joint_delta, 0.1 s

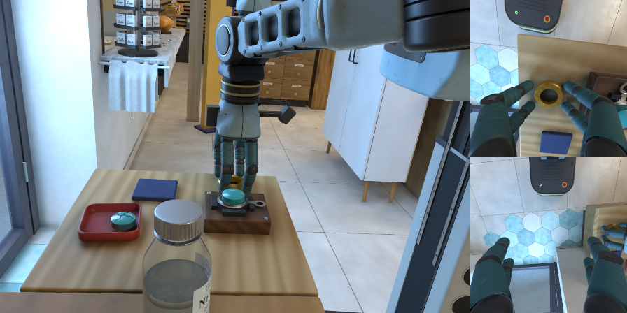R joints 100 26 -85 104 101 -96 -11, 410 -39 184, 0 0 -100, 0 100 0, 112, tips 19 -66 131, 19 66 131, -19 66 131, -19 -66 131. L joints 93 53 -107 114 -95 75 161, 427 192 17, 0 -1 -100, -17 98 -1, 44, tips 18 30 131, 19 -30 131, -19 -30 131, -19 29 131. Torso joints 709. Base. Camera 441 776 299, -2 -92 -38, -100 -1 8

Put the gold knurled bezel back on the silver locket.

L497501498501494496509499t500500500i500500500m500501499r500500500 B500500500
